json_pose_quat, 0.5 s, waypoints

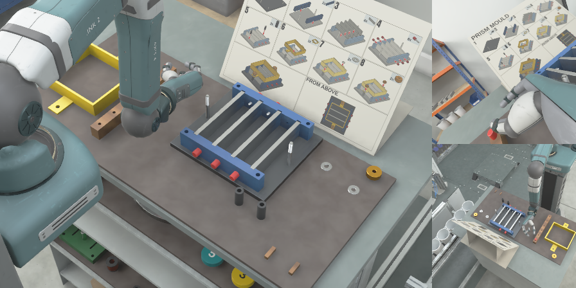R 588 162 80, 59 76 -28, 77 -63 -9, 15, tips 15 25 124, 15 68 125, 6 43 74. Base. Camera -243 -623 1079, 52 42 -74, 63 -78 0
{"arm": {"position": [0.588, 0.162, 0.080], "rotation": [0.287, -0.735, -0.317, -0.526], "gripper": 0.015, "thumb": [0.015, 0.025, 0.124], "index": [0.015, 0.068, 0.125], "middle": [0.006, 0.043, 0.074]}, "base": [0.000, 0.000, 0.000]}

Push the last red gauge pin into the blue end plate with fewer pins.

{"arm": {"position": [0.577, 0.182, 0.054], "rotation": [0.292, -0.676, -0.335, -0.587], "gripper": 0.016, "middle": [0.006, 0.044, 0.075]}}
